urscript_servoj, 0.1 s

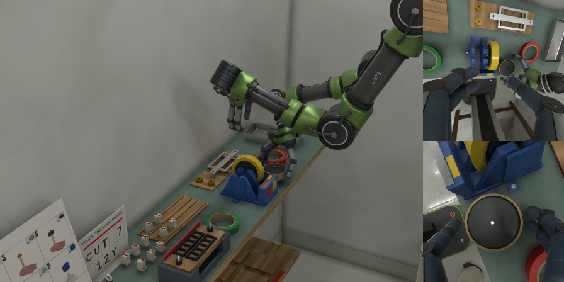R joints -11 27 44 36 -100 15, 542 -12 50, 11 39 -91, 96 -27 0, 98, tips 0 -58 145, 12 57 146, -12 57 146. L joints 4 20 92 58 -101 103, 595 130 276, 8 -27 -96, 1 -96 28, 42, tips 0 30 145, 12 -29 147, -12 -29 146. Torso joints 841. Base. Camera -216 1638 1074, 47 -76 -45, -86 -52 -2
servoj([-0.1997, 0.4683, 0.7607, 0.6203, -1.7408, 0.2640]) # right
rq_move(57) # right
set_thumb([0.000, -0.058, 0.145]) # right
set_index([0.012, 0.057, 0.146]) # right
set_middle([-0.012, 0.057, 0.146]) # right
servoj([0.0760, 0.3425, 1.6006, 1.0099, -1.7697, 1.7960]) # left
rq_move(170) # left
set_thumb([0.000, 0.030, 0.145]) # left
set_index([0.012, -0.029, 0.147]) # left
set_middle([-0.012, -0.029, 0.146]) # left
set_torso([0.841])
set_base([0.000, 0.000, 0.0000])

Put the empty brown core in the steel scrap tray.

servoj([-0.1999, 0.4677, 0.7615, 0.6199, -1.7407, 0.2645]) # right
rq_move(76) # right
set_thumb([0.000, -0.053, 0.146]) # right
set_index([0.012, 0.052, 0.146]) # right
set_middle([-0.012, 0.051, 0.146]) # right
set_base([0.000, 0.000, 0.0003])
